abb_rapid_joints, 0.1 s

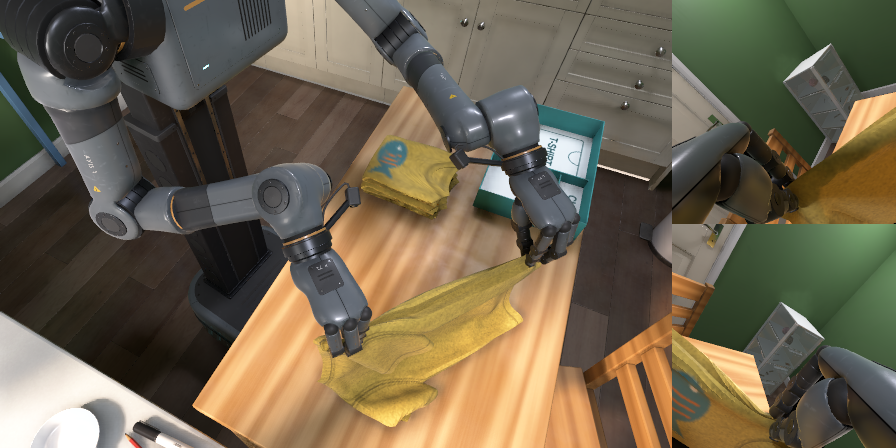R joints -5 12 -21 123 -31 -80 50, 513 -247 979, 24 -13 -96, 84 -48 27, 0, tips 15 33 124, 24 49 125, 6 51 126, -13 48 121. L joints 35 26 -40 92 25 -50 23, 675 25 979, 24 -14 -96, -83 48 -27, 0, tips 16 -37 124, 24 -52 125, 6 -52 125, -13 -47 121. Torso joints 736. Base. Camera 626 -442 1541, -34 49 -80, 83 56 -1
T_ROB_R: MoveAbsJ [-5.0,11.5,-21.4,122.6,-31.2,-79.5,49.8], vmax, fine, tool0;
T_ROB_R: g_MoveTo 0.5;
T_ROB_R: Set_thumb [14.5,33.3,124.5];
T_ROB_R: Set_index [23.7,49.3,124.5];
T_ROB_R: Set_middle [5.6,51.2,126.4];
T_ROB_R: Set_ring [-12.6,47.9,121.2];
T_ROB_L: MoveAbsJ [35.4,26.3,-40.4,92.1,24.6,-50.4,23.0], vmax, fine, tool0;
T_ROB_L: g_MoveTo 0.0;
T_ROB_L: Set_thumb [16.4,-37.2,124.2];
T_ROB_L: Set_index [23.9,-52.4,125.5];
T_ROB_L: Set_middle [5.6,-51.5,124.7];
T_ROB_L: Set_ring [-12.6,-47.3,121.4];
Set_torso [735.6];
Set_base [0.0,0.0,0.0];

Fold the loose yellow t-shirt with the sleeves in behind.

T_ROB_R: MoveAbsJ [-5.1,11.5,-21.4,122.6,-31.2,-79.5,49.8], vmax, fine, tool0;
T_ROB_R: g_MoveTo 0.0;
T_ROB_R: Set_thumb [20.6,66.5,110.5];
T_ROB_R: Set_index [21.9,31.9,116.4];
T_ROB_R: Set_middle [5.6,39.0,119.9];
T_ROB_R: Set_ring [-12.7,47.1,120.8];
T_ROB_L: MoveAbsJ [35.4,26.3,-40.4,92.1,24.7,-50.4,23.0], vmax, fine, tool0;
T_ROB_L: Set_thumb [20.2,-68.6,109.5];
T_ROB_L: Set_index [21.9,-32.6,116.2];
T_ROB_L: Set_middle [5.6,-42.6,120.3];
T_ROB_L: Set_ring [-13.0,-47.2,121.4];
Set_base [0.2,0.0,0.0];
